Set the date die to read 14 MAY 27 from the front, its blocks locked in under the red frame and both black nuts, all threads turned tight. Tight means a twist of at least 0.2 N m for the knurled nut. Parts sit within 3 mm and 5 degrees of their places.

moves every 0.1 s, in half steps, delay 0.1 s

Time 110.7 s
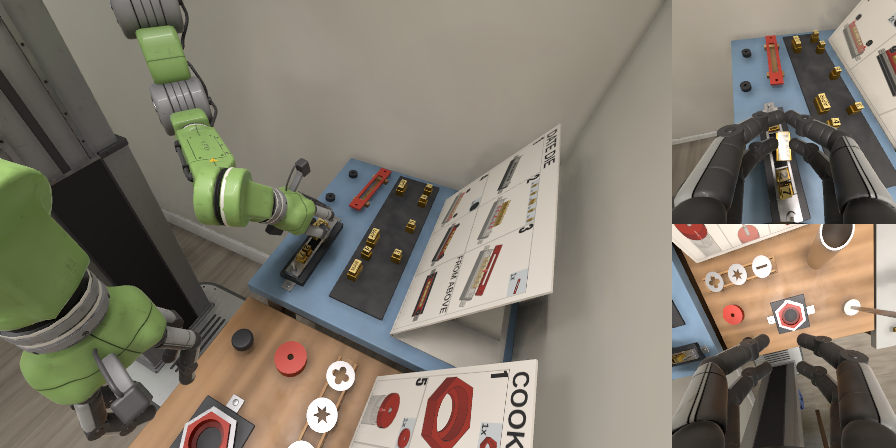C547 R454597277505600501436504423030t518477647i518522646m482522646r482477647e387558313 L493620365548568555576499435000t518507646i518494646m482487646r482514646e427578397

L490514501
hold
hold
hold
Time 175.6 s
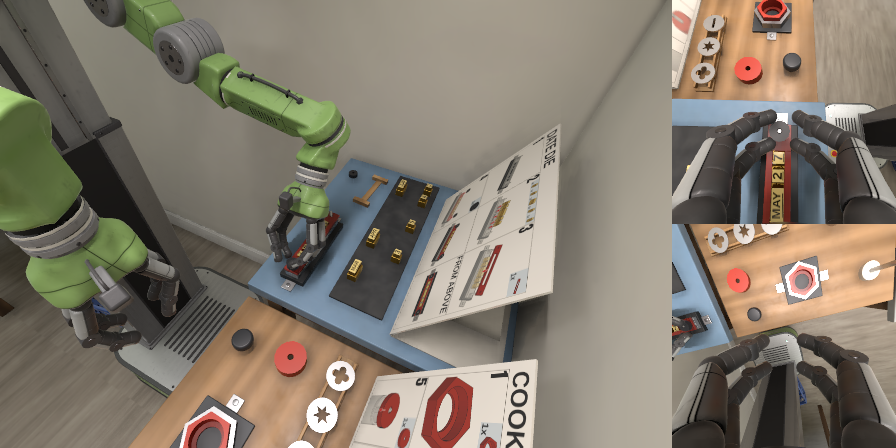C547 R442597298505600501436504423030t518477647i518522646m482522646r482477647e374557333 L481629345475582449410500544010t518513645i518488645m482485645r482512644e432558414

Lr500499500
L486498479m500504500
hold
L487498481496504502500
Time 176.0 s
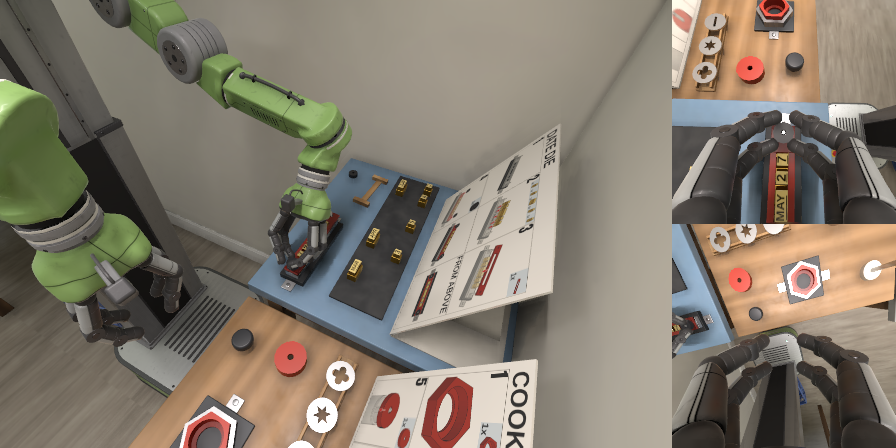C547 R442596298505600500436504423030t518477647i518522646m482522646r482477647e374557333 L482629344475583450410500544006t518513645i518490644m482486644r482512644e432558413

hold
L489500483498504500500t500499500r500496499
L489500485498506500500i500501499m500506498r500494498
L489500487496510502500r500494498
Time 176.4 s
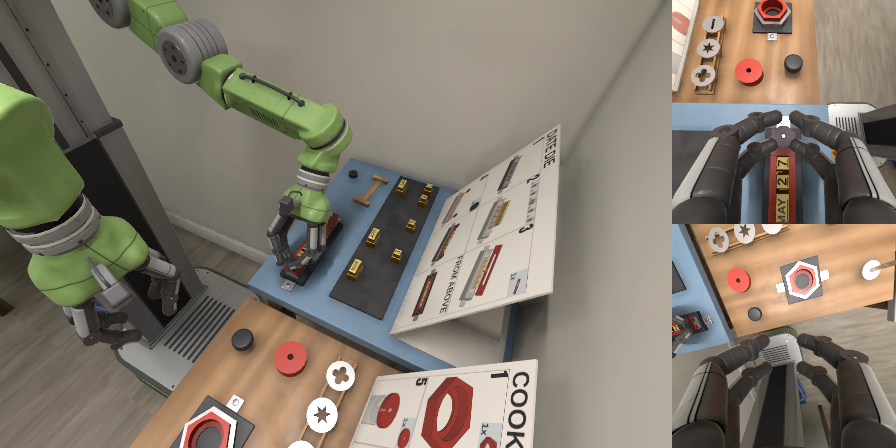C547 R442596298505600501436504423030t518477647i518522646m482522646r482477647e374557333 L481629344474583450411500546006t518512645i518490644m482486645r482514645e433558412

L489500487496516502500t500499499i500501499
L489498485498522500500t500498499i500502499m500508498r500493497
L487498487498530500500t500498499i500503499m500509498r500491497
L485498487498536502500t500497499i500504498m500510497r500489496
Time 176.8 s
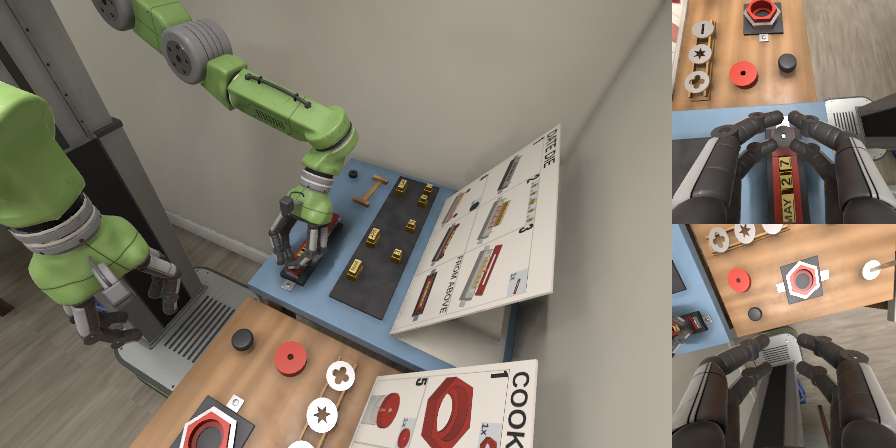C547 R442596298505600500436504423030t518477647i518522646m482522646r482477647e374557333 L481629344468583454418500557002t518511644i518492643m482486644r482515645e438557410

L485498489498538502500i500504498m500511497r500488496
L485498489498536502500t500497499i500504498m500513496r500487495
L485500491498524502500t500497498i500505498m500514495r500485494
Lt500497499
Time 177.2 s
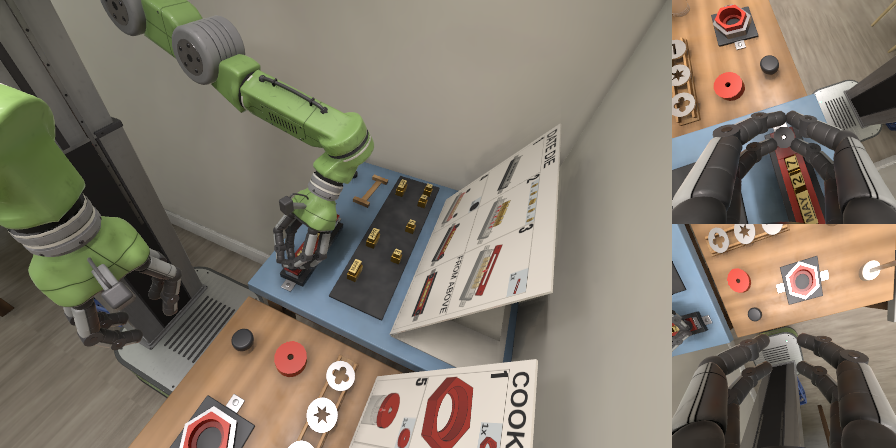C547 R442597298505600501436504423030t518477647i518522646m482522646r482477647e374557333 L481629343457582463435500576000t518509643i518495641m482485644r482516645e445554405

Lt500504501i500495502m500506499r500493498
Lt500507503i500491504m500501501r500497500
Lt500506502
Li500494503m500501501r500498500
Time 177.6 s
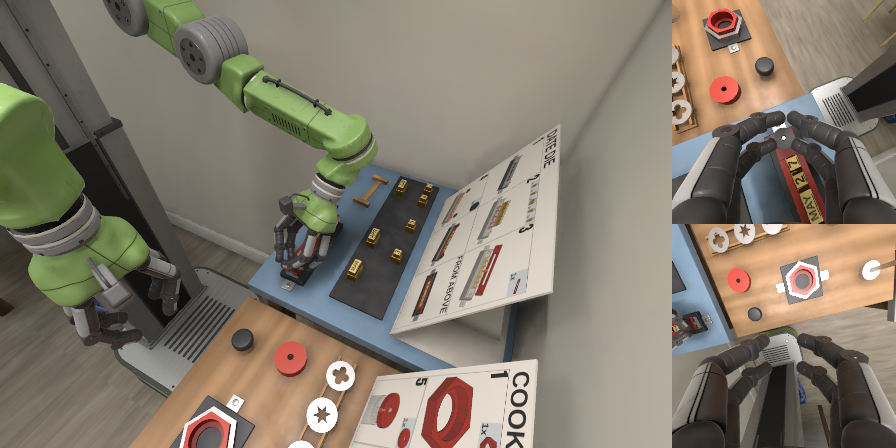C547 R442596298505600500436504423030t518477647i518522646m482522646r482477647e374557333 L481629343456582464436500577007t518513645i518490644m482484645r482517646e445554405

L487500493498496500500t500503501i500495502m500500501r500499500
L489500493498478500500t500503501i500495501m500498501r500501500
L492500495498456502500r500501500
L494500496498446502500m500499501
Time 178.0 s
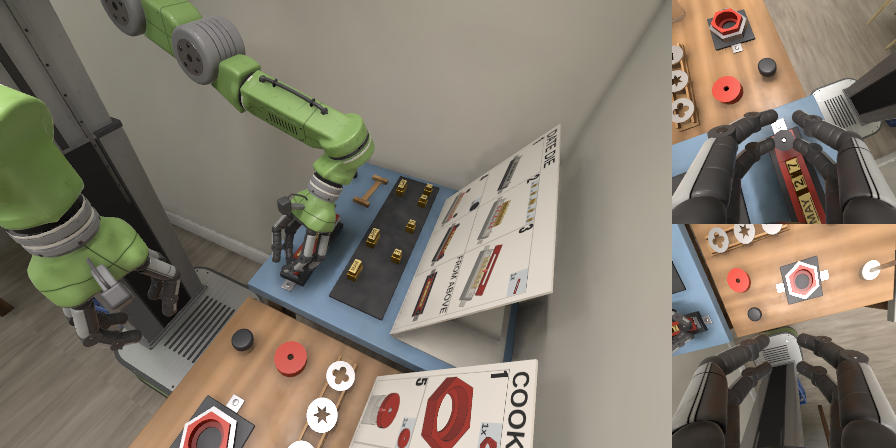C547 R442597298505600501436504423030t518477647i518522646m482522646r482477647e374557333 L480629342461582459428500569017t518517646i518484646m482482646r482519647e440556408

L492498495500448500500
L475498486500466500500r500498500
L462500475m500502500
L492502471m500506499
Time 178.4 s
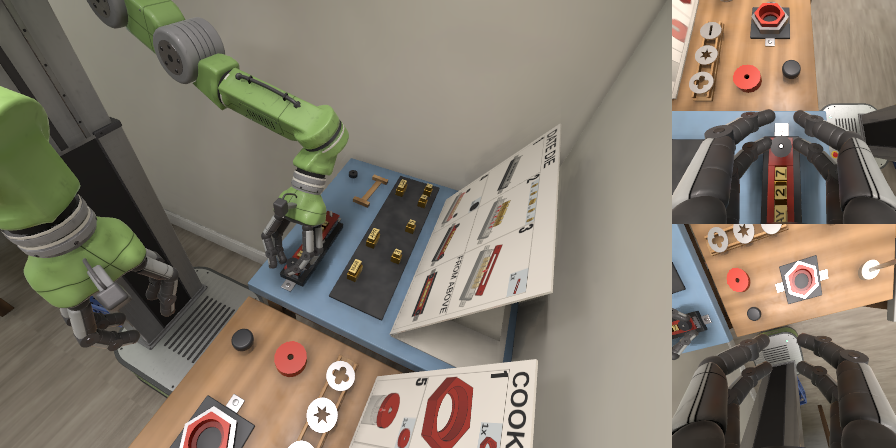C547 R442596297505600501436504423030t518477647i518522646m482522646r482477647e374557333 L477629340475582449411500545019t518518646i518482646m482477648r482518647e430558413

L534498477m500506499
L551498518m500502499
L542498559
L503500568m500499500
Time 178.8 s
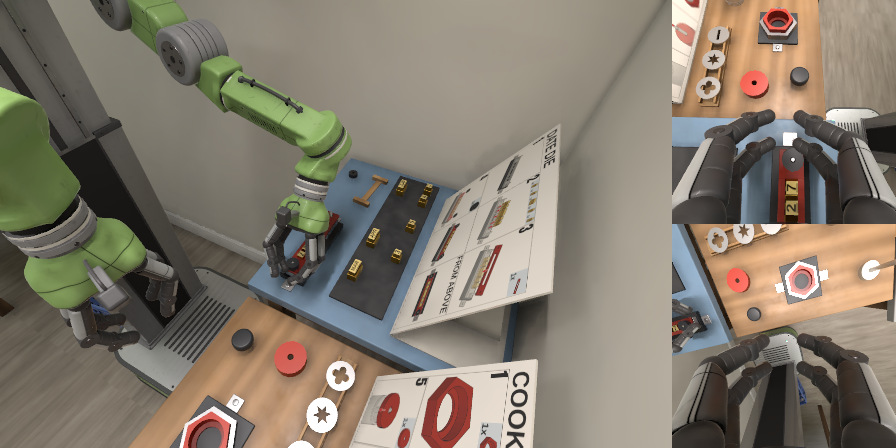C547 R442597297505600501436504423030t518477647i518522646m482522646r482477647e374557333 L483629338474581448410500544019t518518646i518482646m482483647r482528650e436557411

L465496547r500485496
L447500494
L456500447r500499499
L487500431m500507499r500501500
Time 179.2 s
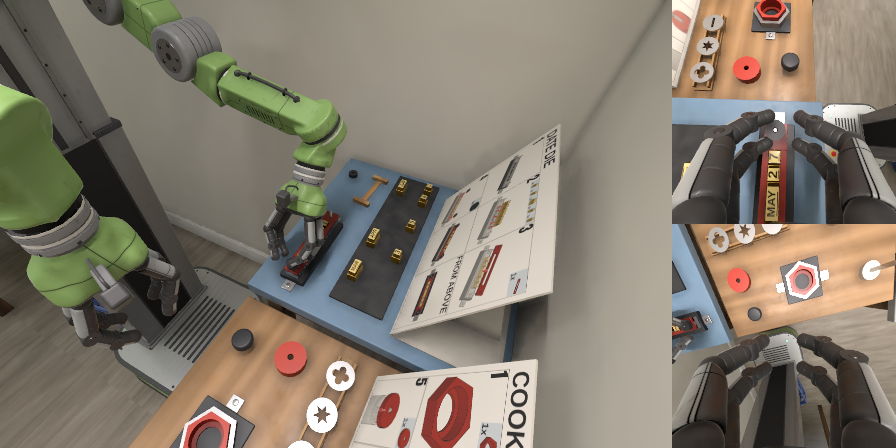C547 R442596299505600500436504423030t518477647i518522646m482522646r482477647e374557333 L479629345476583449410501543019t518518646i518482646m482473648r482517646e429558414

L523502450m500513498
L544498505
L540498557m500501499
L503500570m500499500
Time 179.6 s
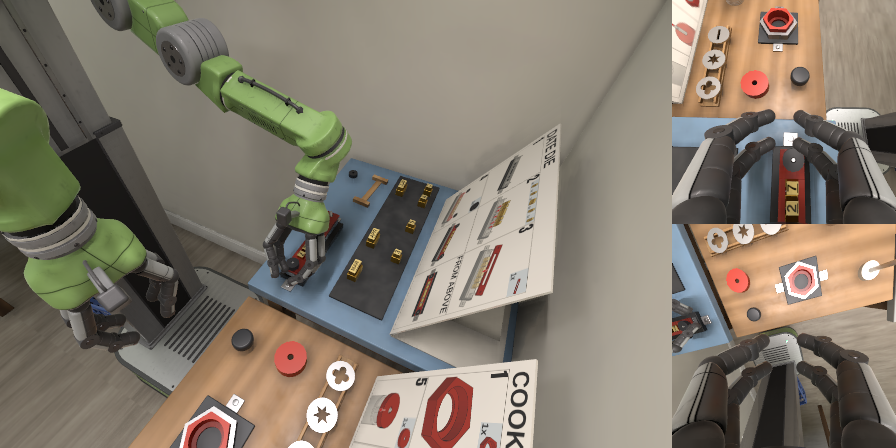C547 R441597296506600501436504423030t518477647i518522646m482522646r482477647e374557333 L483629338474582448410500544019t518518646i518482646m482484646r482527649e436557411

L472498560r500486496
L470498530
Lr500498499
L494500498r500500501
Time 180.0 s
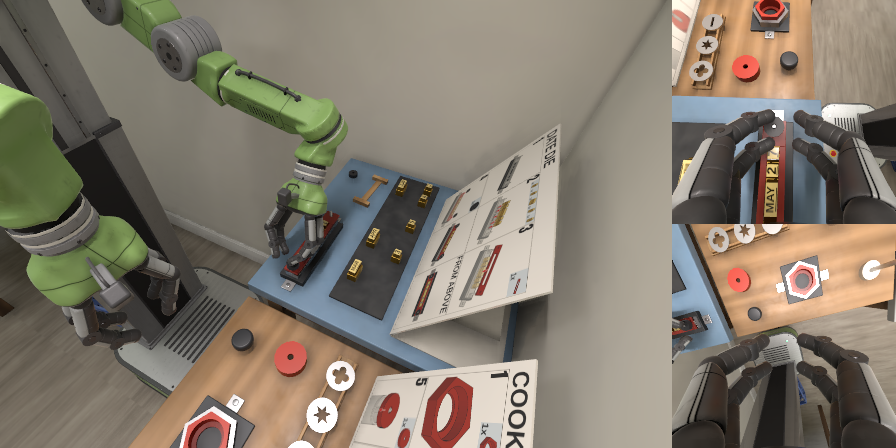C547 R442596298505600500436504423030t518477647i518522646m482522646r482477647e374557333 L480628348475582448410501544019t518518646i518482646m482482647r482517646e430557416

Lr500501501
hold
L498496500t500503500i500497500m500497500r500503500
L498472506500504500500t500509500i500491500m500490501r500509500
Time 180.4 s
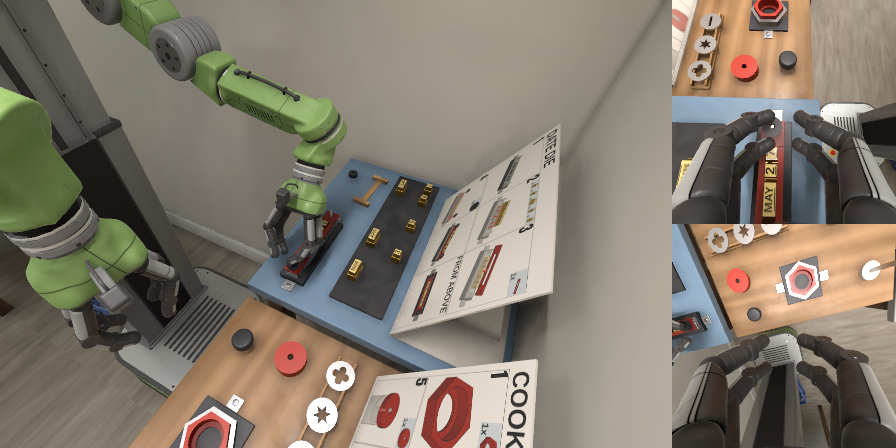C547 R442597297505600501436504423030t518477647i518522646m482522646r482477647e374557333 L480629348475582449410500544020t518518646i518482646m482482646r482518647e430557416

L503448516502512498500m500488501
L513452541511534491500m500492500
L521470565519556487500m500498500
L527486576523568482500
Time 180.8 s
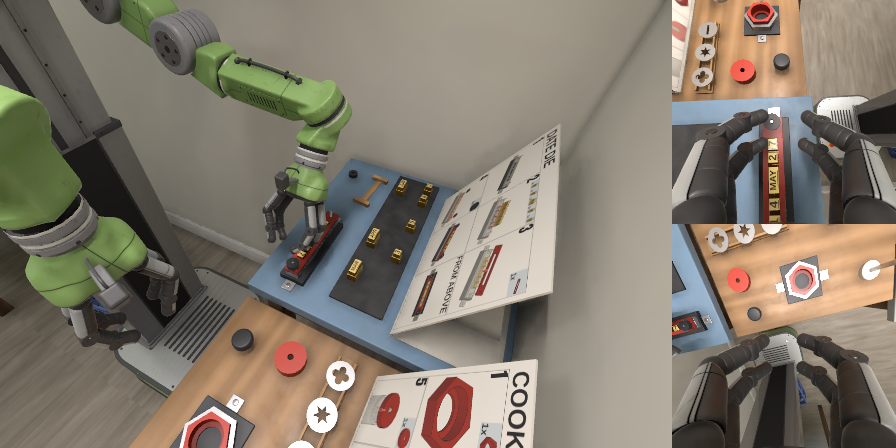C547 R442596298506600501436504423030t518477647i518522646m482522646r482477647e374557333 L481621354471586458420501559037t518527646i518474646m482472647r482526647e433553415

L528498580521570480500
L526500586517572479500
L526500590513574479500
L527500592509576483500
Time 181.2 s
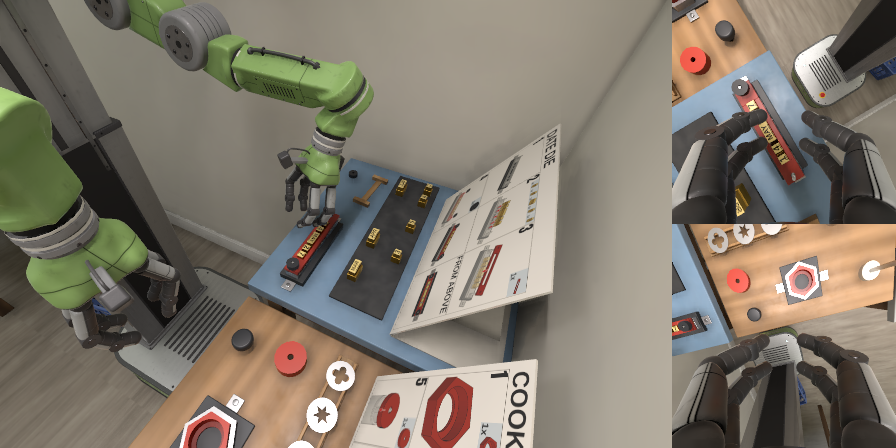C547 R442597297505600501436504423030t518477647i518522646m482522646r482477647e374557333 L488620372470594486460501592037t518527646i518473646m482473647r482527647e437552414

L529500594505576486500
L533500594501576490500
L535502596502578496500
L539500595504578502500
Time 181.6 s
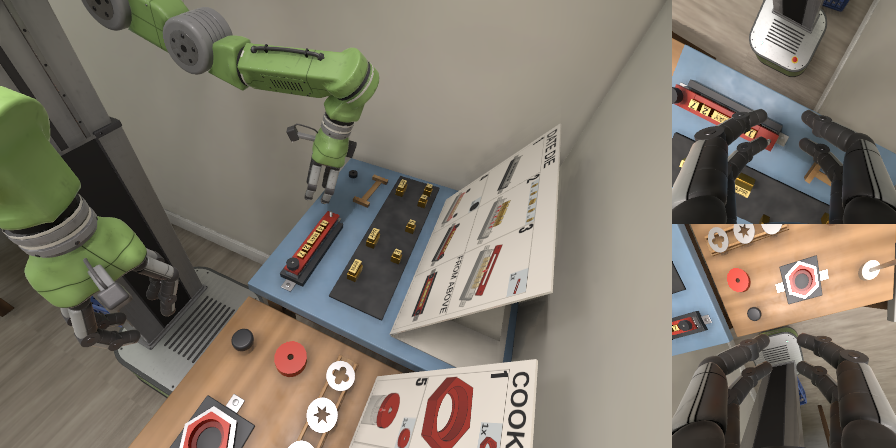C547 R442596297506600501436504423030t518477647i518522646m482522646r482477647e374557333 L494620393475597503516501599037t518527646i518473646m482473647r482527647e438556417

L541498593506576506500
L541498591509576509500
L538498589513576511500
L540496585517574513500
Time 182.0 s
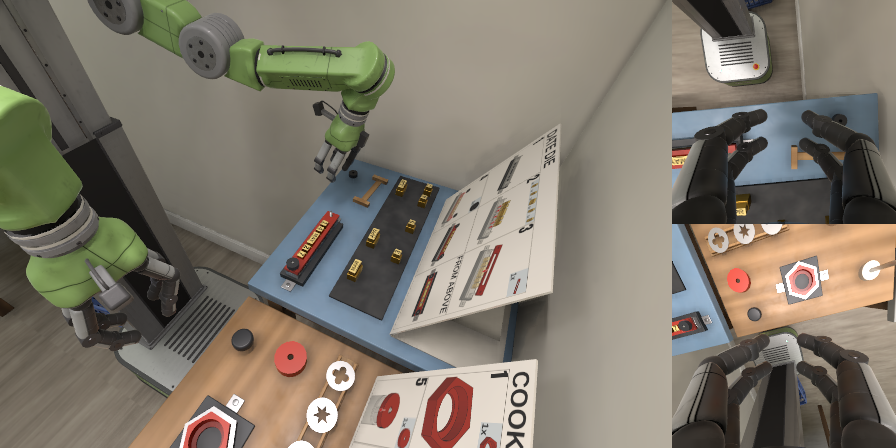C547 R442597297505600501436504423030t518477647i518522646m482522646r482477647e374557333 L504620413476595520566501575037t518527646i518473646m482473647r482527647e444558419

L540498579521572513500
L535508570525568510500
L528522558527562508500
L519532539522550504500
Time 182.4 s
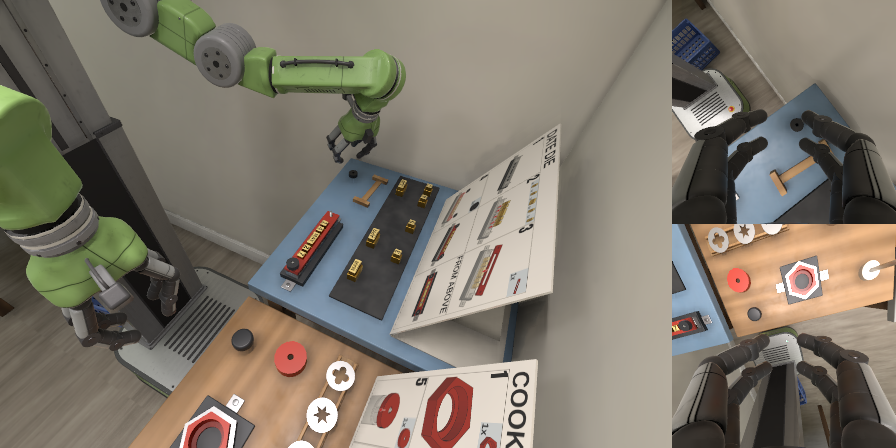C547 R442597298505600501436504423030t518477647i518522646m482522646r482477647e374557333 L512622430484588544594501533037t518527646i518473646m482473647r482527647e447564418

L509536519516538501500
Re502498500 L502534506512526499500e482528497
L500530500508516499500
L498518500504508498500
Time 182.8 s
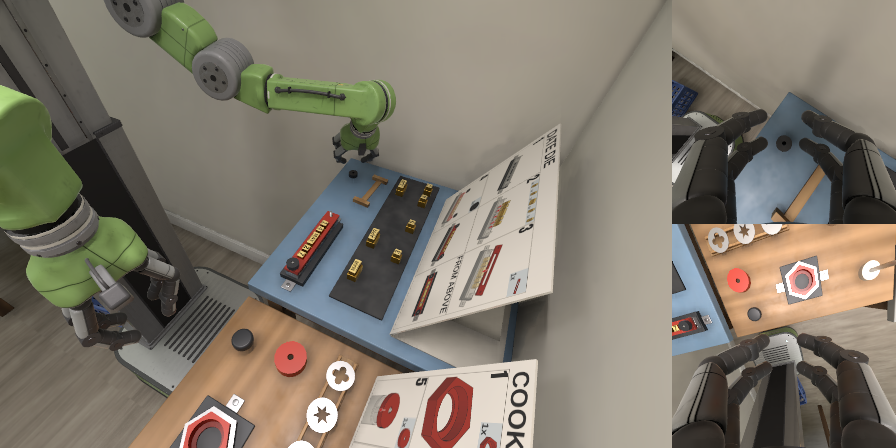C547 R442597298505600501436504423030t518477647i518522646m482522646r482477647e374557333 L515629434494582557600501509037t518527646i518473646m482473647r482527647e444569418

hold
hold
hold
L498510500e506486498
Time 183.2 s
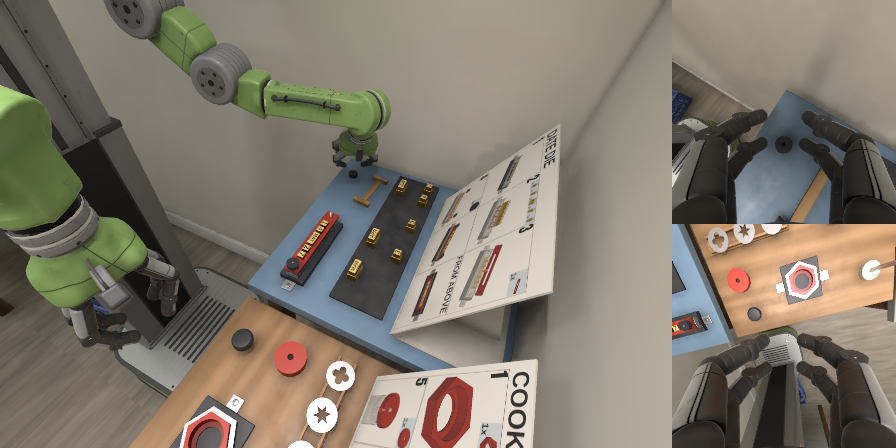C547 R442597298505600501436504423030t518477647i518522646m482522646r482477647e374557333 L515631434496582557600500507037t518527646i518473646m482473647r482527647e443570418

L498522500e508486497
L500528498e506496498
L498528500
L498522500
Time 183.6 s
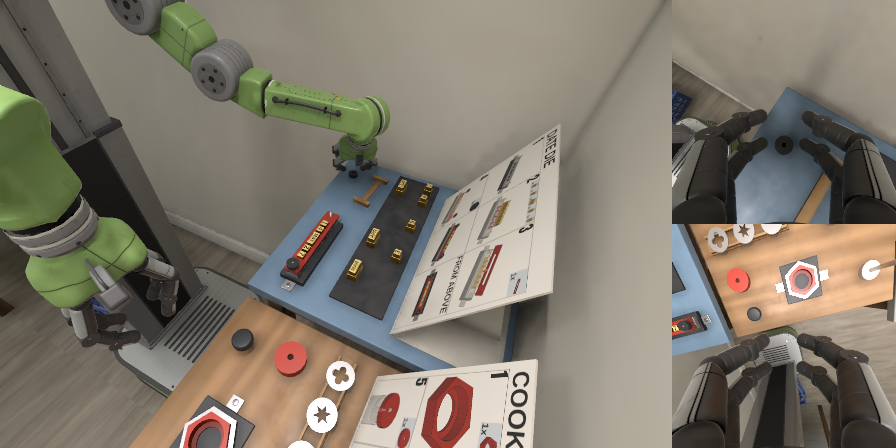C547 R442597297505600501436504423030t518477647i518522646m482522646r482477647e374557333 L515636433496582557600500507037t518527646i518473646m482473647r482527647e444569417

L498516500
L498508500
hold
hold
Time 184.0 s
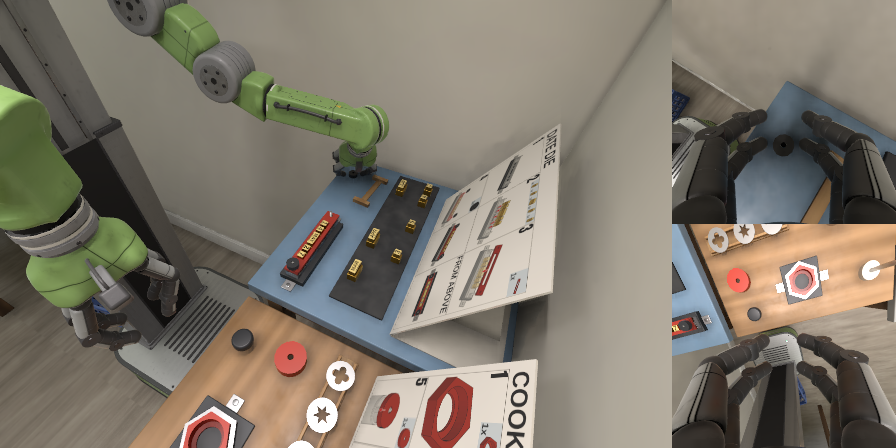C547 R442597297505600501436504423030t518477647i518522646m482522646r482477647e374557333 L515638433496582557600500507037t518527646i518473646m482473647r482527647e445569417

Lt500495500i500505500m500506500r500494500
Lt500489500i500511500m500511500r500489500
Lt500498499i500504499m500505499r500495499
Lt500494498i500510497m500512497r500489497
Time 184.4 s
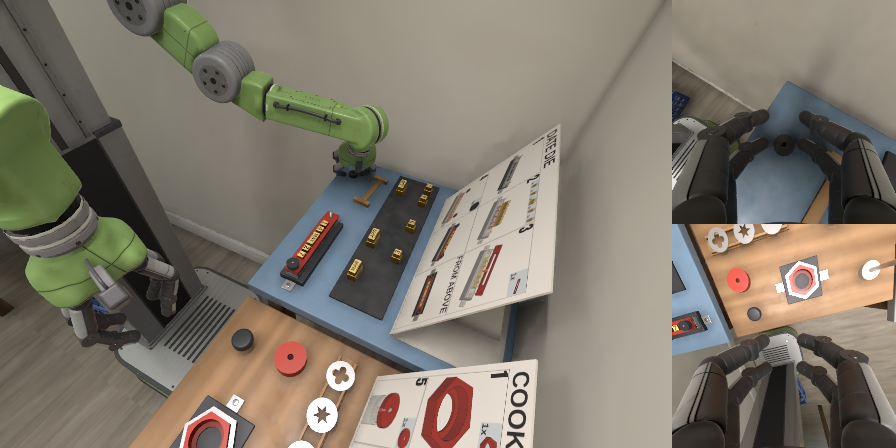C547 R442597297505600501436504423030t518477647i518522646m482522646r482477647e374557333 L515638433496582557600500506024t518519646i518480647m482478647r482520647e445569417

Lt500489496i500516494m500518494r500483494
Lt500487496i500517494m500519493r500482493
hold
Li500505499m500517494
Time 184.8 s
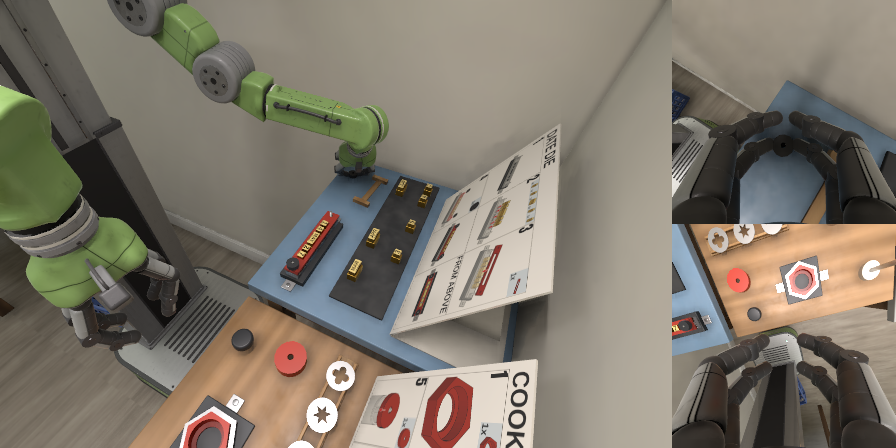C547 R442597297505600501436504423030t518477647i518522646m482522646r482477647e374557333 L515639433496582557600500507000t518509642i518495641m482482646r482517646e445569417

Lt500501501i500499502m500513496r500487496
Lt500508503i500489504m500503499r500497499
hold
Lt500501500i500498500m500510497r500490497
Lt500493497i500510496m500517494r500483494
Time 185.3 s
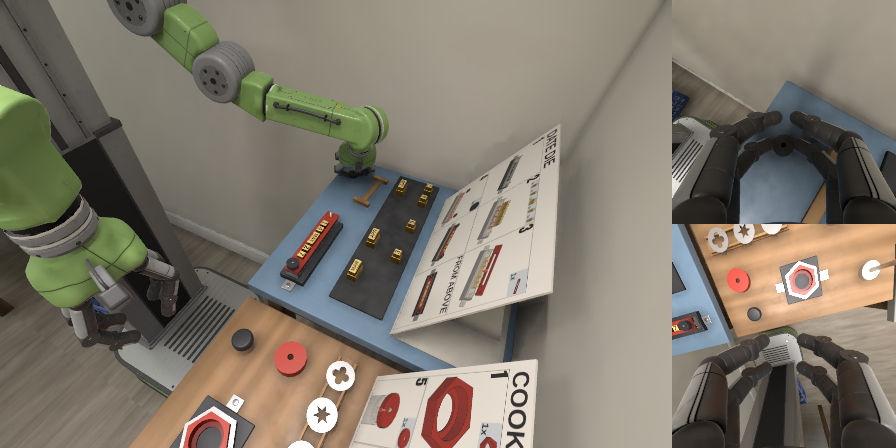C547 R442597297505600501436504423030t518477647i518522646m482522646r482477647e374557333 L515639433496582557600500507013t518516645i518487644m482481646r482518646e445569417

Lt500492497m500518493r500483493
hold
Lm500517494
Lt500501501i500499501m500513496r500487496
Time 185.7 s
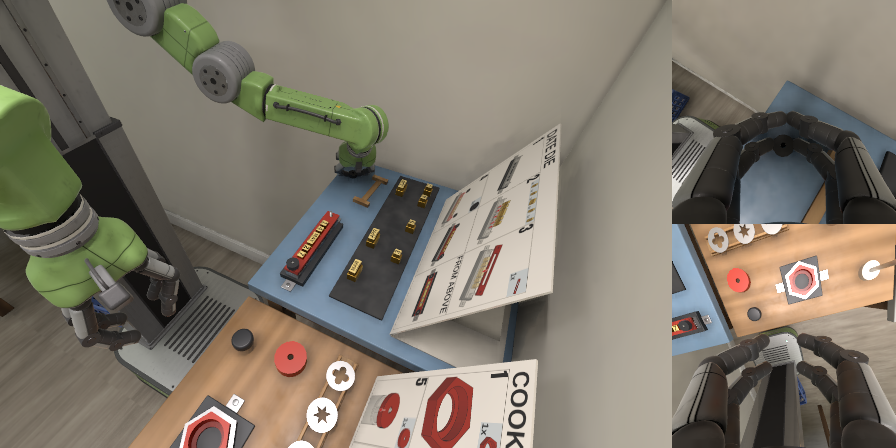C547 R442597297505600501436504423030t518477647i518522646m482522646r482477647e374557333 L515639433496582557600500507000t518509643i518495641m482482646r482517646e445569417

Lt500508503i500490504m500503499r500497499
Lt500507503i500490504
Lt500501501i500498501m500510497r500490497
Lt500493497i500509496m500517494r500483494
Lt500492496i500511495m500518493r500482493
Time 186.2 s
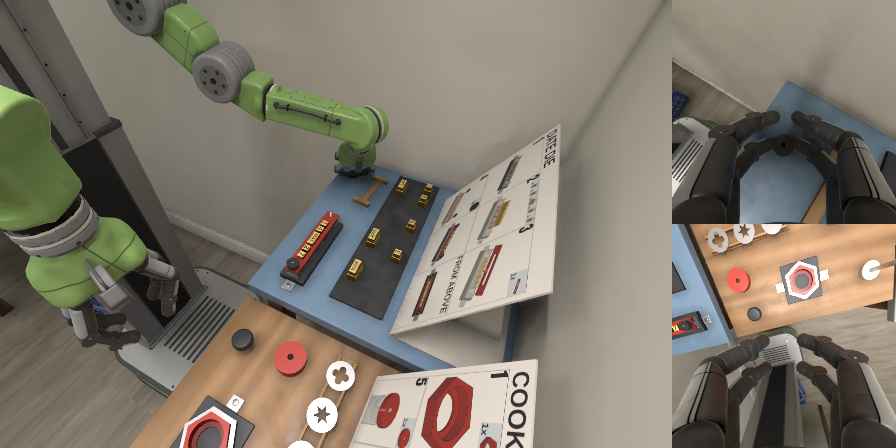C547 R442597297505600501436504423030t518477647i518522646m482522646r482477647e374557333 L515639433496582557600500507005t518512644i518491643m482482646r482517646e445569417

Lt500495498
Li500503499m500517494
Lt500505502i500494503m500508498r500492498
Lt500508503i500490504m500503499r500497499
L498498500500502500500t500505501i500493502m500506498r500494498
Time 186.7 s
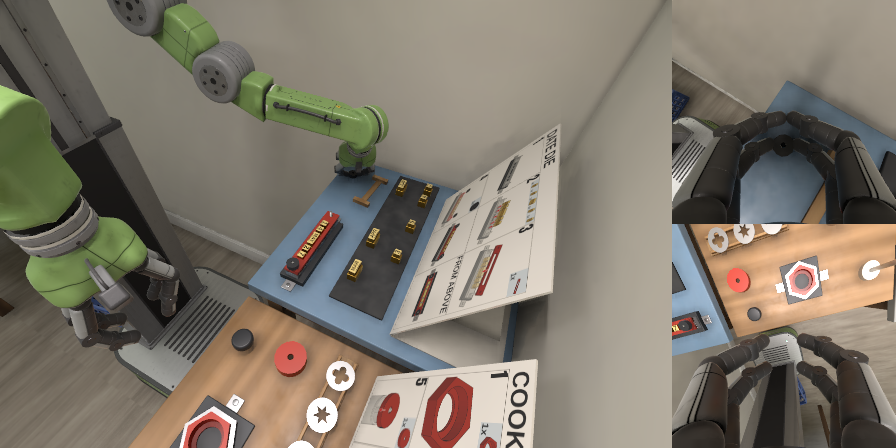C547 R442597297505600501436504423030t518477647i518522646m482522646r482477647e374557333 L515639433496582557600500507006t518513644i518491644m482482646r482518646e445569417

L498500500500502502500t500497499i500503498m500513495r500487495
Lt500492497i500510495m500518493r500482493
L498498500500498498500
Lm500517494
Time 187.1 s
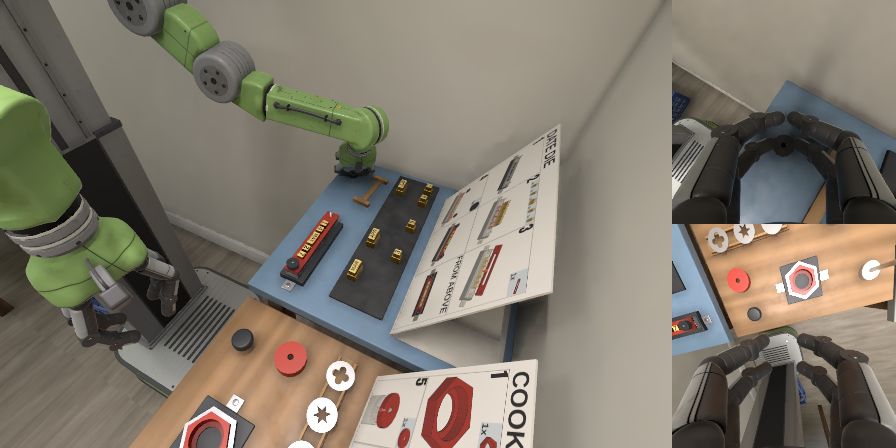C547 R442597297505600501436504423030t518477647i518522646m482522646r482477647e374557333 L515639433496582557600500506000t518509643i518495641m482483646r482517646e445569417

Li500502500
L498482502t500505502i500494503m500508498r500492498
L498454502500502500500t500508503i500490504m500503499r500497499
L495428488500508500500t500505502i500493503m500506498r500494498
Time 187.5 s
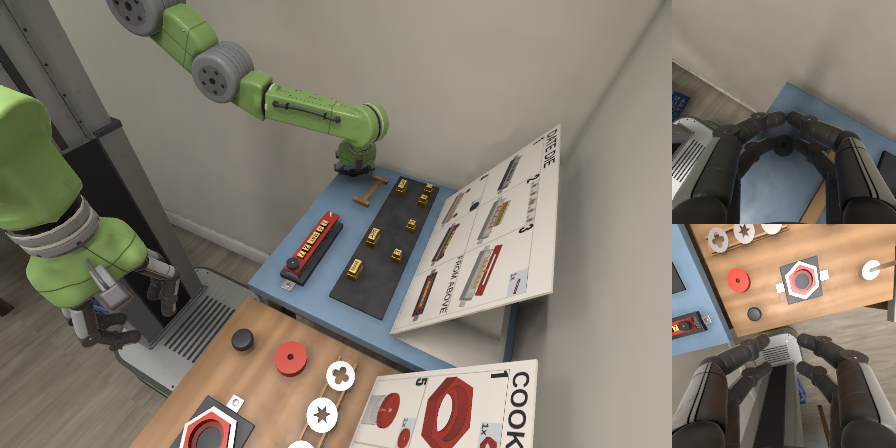C547 R442597297505600501436504423030t518477647i518522646m482522646r482477647e374557333 L515634434497582557600499506006t518513644i518491643m482482646r482518646e443569418

L488412467500518502500t500497499i500504499m500513495r500486495
L480426439500526502500t500492496i500511495m500518493r500482493
L472462410500530500500t500493497
L466488390500530500500i500505498
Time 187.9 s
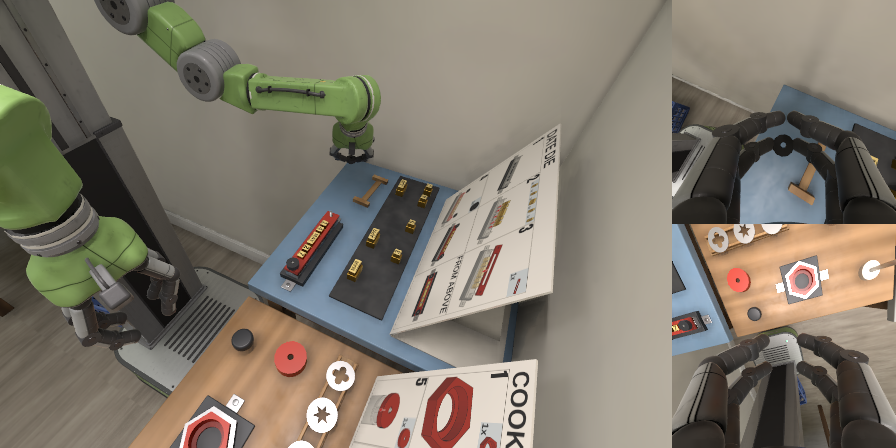C547 R442596298505600501436504423030t518477647i518522646m482522646r482477647e374557333 L511620421507582556599499488000t518509642i518496641m482482646r482517646e436568416

L466498384500532502500t500501501i500498501m500513495r500487495
L468500388500532502500t500508503i500489504m500503499r500497499
L468500394500530500500
L471500408500524500500t500501501i500498501m500510497r500490497
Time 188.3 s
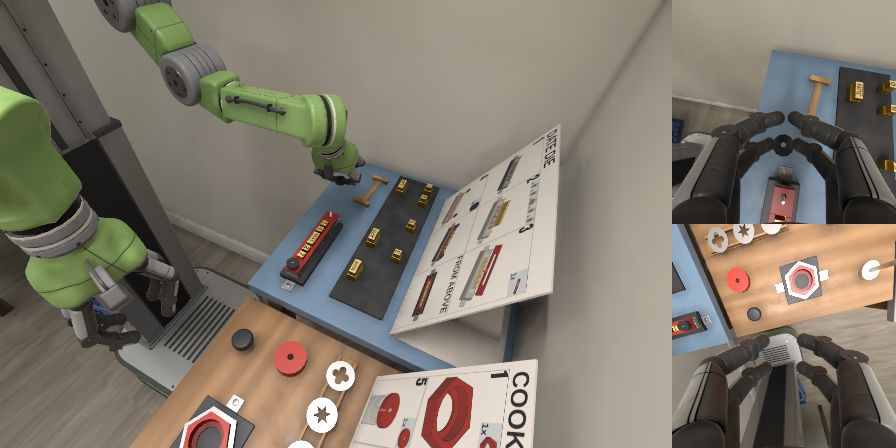C547 R442597297505600501436504423030t518477647i518522646m482522646r482477647e374557333 L505620397520582554594500465011t518515645i518488644m482481646r482518646e431568410

L477502429498518502500t500492497i500510496m500517494r500483494
L484508451498512502500i500512495m500518493r500482493
L490514469498508500500i500508497
L493514484i500503499m500517494r500483494
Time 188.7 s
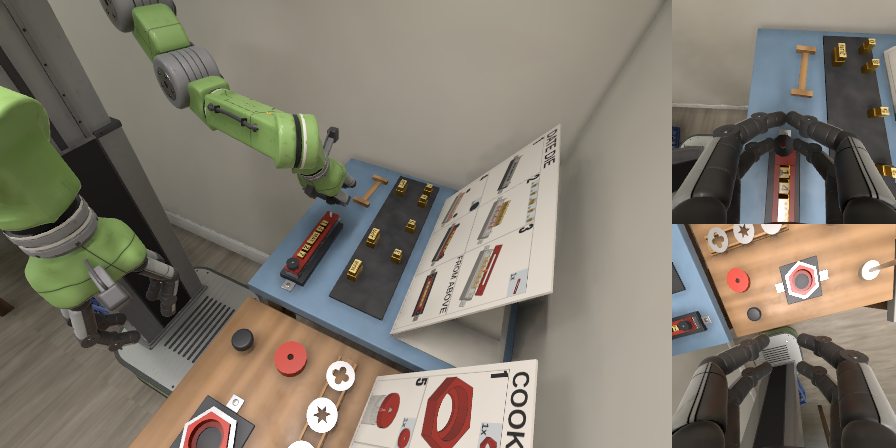C547 R442597297505600501436504423030t518477647i518522646m482522646r482477647e374557333 L501622385525582552590500456000t518509643i518496641m482482646r482517646e430568406

L496506494t500505502i500493503m500508498r500493498
Lt500508503i500489504m500503499r500497499
Lt500505502i500493503m500506498r500494498
Lt500497499i500503499m500513496r500487496
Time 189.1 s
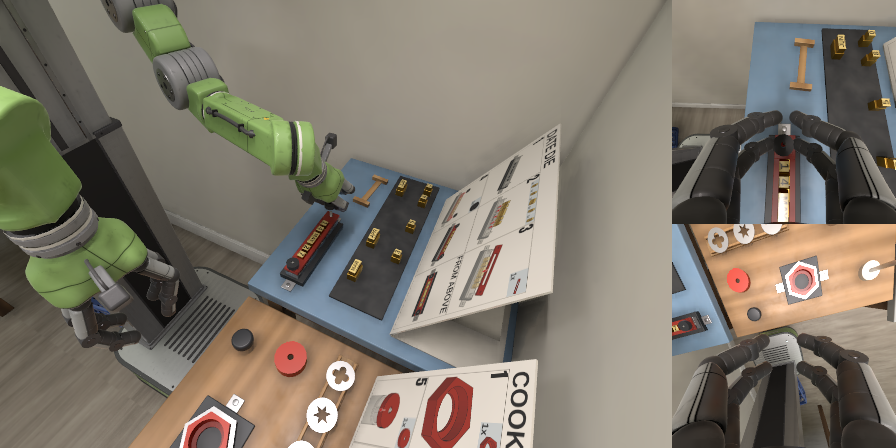C547 R442597297505600501436504423030t518477647i518522646m482522646r482477647e374557333 L501623384525582551590500456012t518515645i518488645m482482646r482518646e430568406

Lt500492497i500511495m500517493r500482493
Lt500493497m500517493
L502504502r500483493
L504508502t500499500i500501500m500516495r500484494
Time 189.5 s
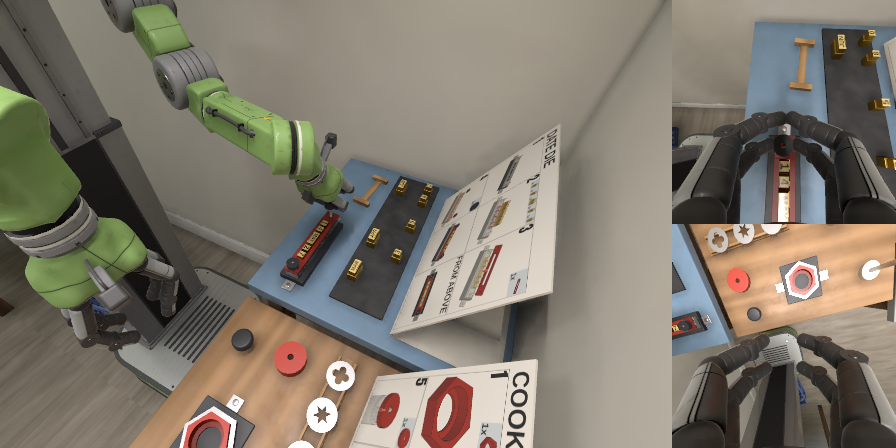C547 R442597297505600501436504423030t518477647i518522646m482522646r482477647e374557333 L501623384525582551590500456000t518509643i518496641m482482646r482517646e430568406

L502510502t500506502i500492503m500506498r500494498
L498510500t500508503i500490504m500503499r500497499
L498510502t500505501i500493502m500506498r500494498
L498508502t500497499i500503499m500512496r500488496
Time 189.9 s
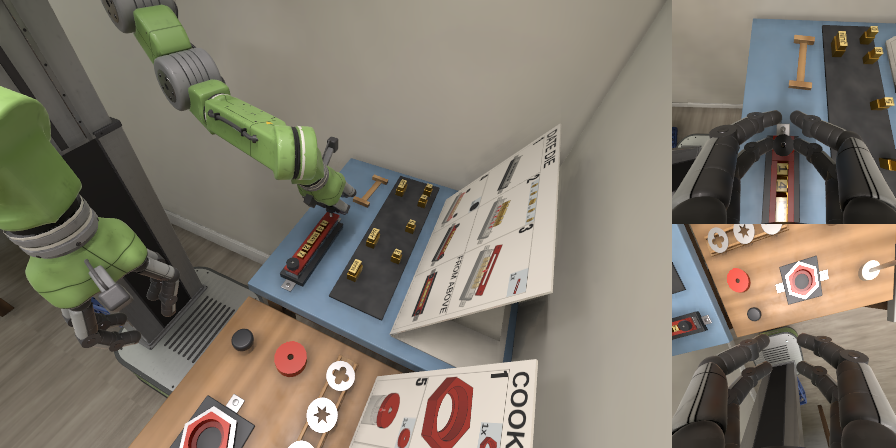C547 R442597297505600501436504423030t518477647i518522646m482522646r482477647e374557333 L502625384525582551590500456012t518515645i518487644m482481646r482518646e431568406

L498508502t500492497i500511495m500518493r500483493
L498508500r500483493
L498508500r500483493
L498506500i500502499
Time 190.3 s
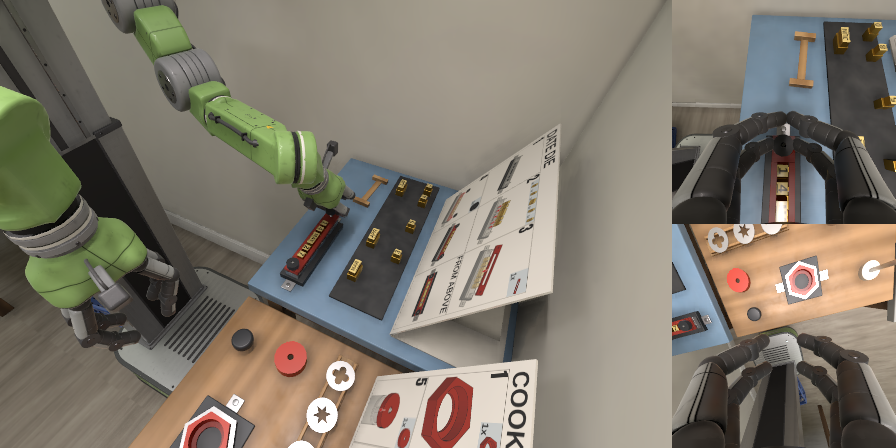C547 R442597297505600501436504423030t518477647i518522646m482522646r482477647e374557333 L502627384525582551590500456000t518509643i518496641m482482646r482517646e431569405

L498506502t500505501i500493503m500508497r500493497
L498504502t500507503i500489505m500503499r500497499
Lt500505502i500493503m500506498r500494498
Lt500497499i500504498m500513495r500487495
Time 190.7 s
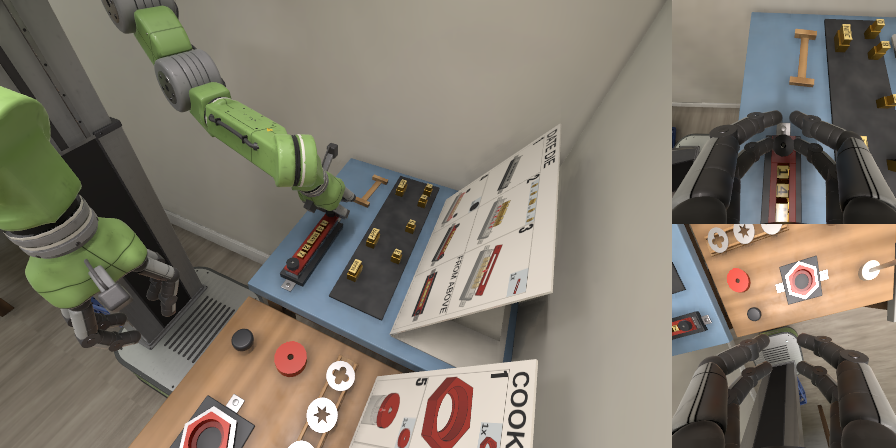C547 R442597297505600501436504423030t518477647i518522646m482522646r482477647e374557333 L502628384525582551590500456011t518515645i518487645m482482646r482518646e431569406

Lt500492497i500511495m500518493r500482493
hold
L502500502i500505498m500516494r500483494
L521500513t500501500i500499501m500513496r500487496
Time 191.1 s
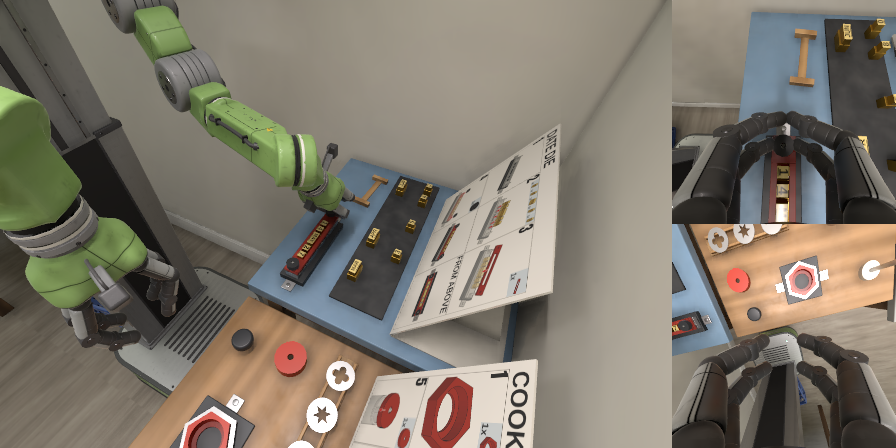C547 R442597297505600501436504423030t518477647i518522646m482522646r482477647e374557333 L502628384525582551590500456000t518509643i518495641m482482646r482517646e431569405

L534500526t500506502i500492504m500506499r500495499
L509498535t500509503i500487505m500503500r500503501
L468500524t500507503m500500501r500508503
L447500486t500504502m500497501
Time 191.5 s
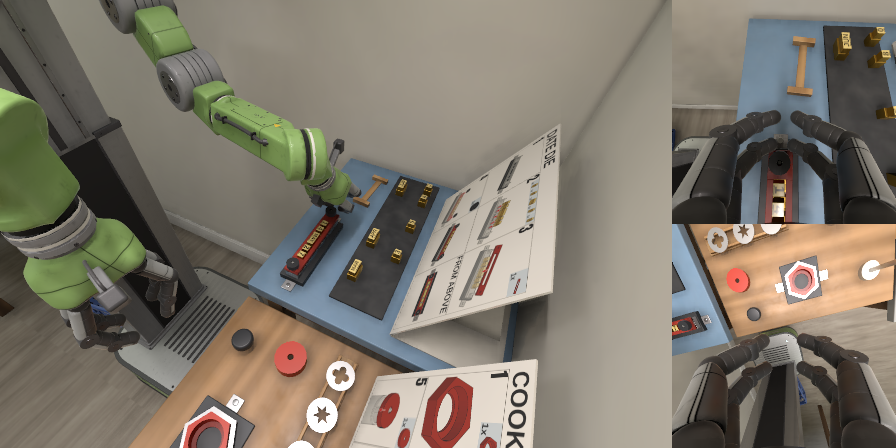C547 R442597297505600501436504423030t518477647i518522646m482522646r482477647e374557333 L502629389525582551590500456016t518517646i518485646m482484646r482515646e429570409

L456498447
L493500434
L529500458502502502500r500486496
L549496511
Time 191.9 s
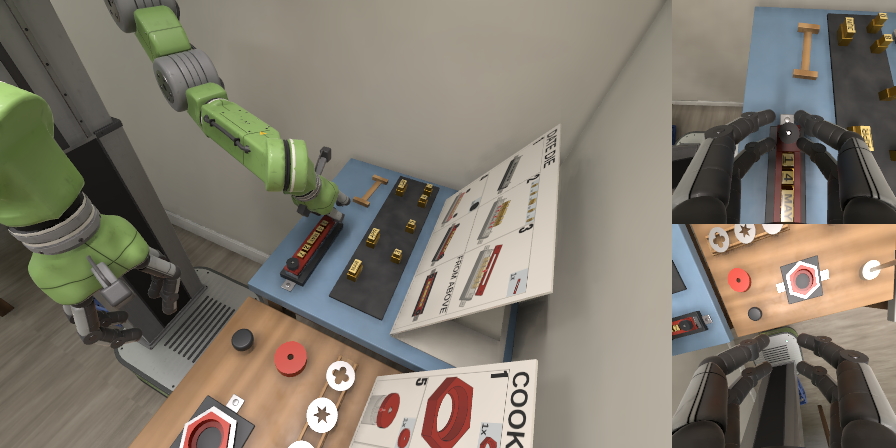C547 R442596298505600501436504423030t518477647i518522646m482522646r482477647e374557333 L501628379526582552590500456020t518518647i518482646m482482647r482519647e432567402

L542498557r500498499
L507498570m500509499
L467500544m500513498r500501501
L447502492m500506499
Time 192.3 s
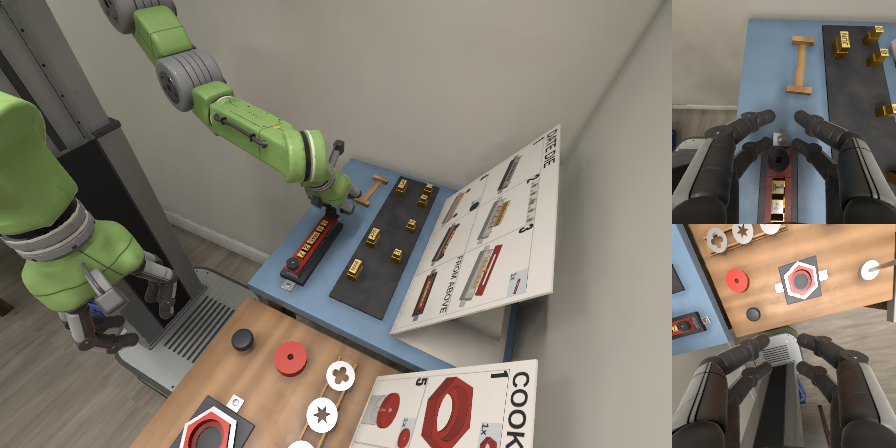C547 R442597297505600501436504423030t518477647i518522646m482522646r482477647e374557333 L502628389525582551589500455020t518518647i518482646m482481647r482517646e429570409

L456500445m500501500
L493500434
L529500456r500485496
L549496509m500499500r500491497
